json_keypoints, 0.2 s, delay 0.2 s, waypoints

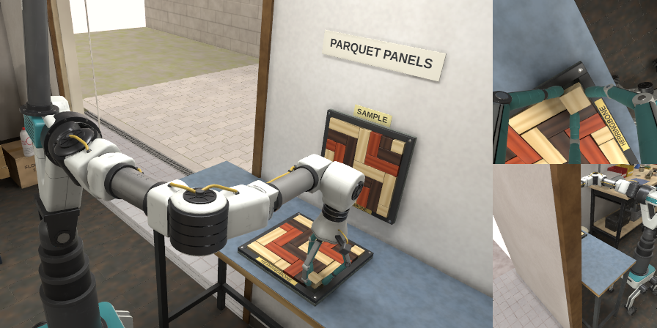R 493 -560 49, -5 9 -99, -63 77 10, 36, tips 0 -25 199, 20 12 199, -22 12 199. Base. Camera -162 -1114 797, 53 71 -46, 81 -58 5
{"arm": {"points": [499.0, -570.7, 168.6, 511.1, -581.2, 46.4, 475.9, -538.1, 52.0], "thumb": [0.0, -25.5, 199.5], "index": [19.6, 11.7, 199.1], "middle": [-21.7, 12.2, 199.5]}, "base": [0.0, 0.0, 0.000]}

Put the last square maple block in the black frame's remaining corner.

{"arm": {"points": [492.0, -577.2, 159.9, 506.9, -575.2, 39.1, 480.1, -544.2, 43.3], "thumb": [0.0, -20.2, 197.8], "index": [16.4, 9.6, 198.1], "middle": [-16.5, 7.2, 197.7]}, "base": [0.0, -0.1, 0.000]}
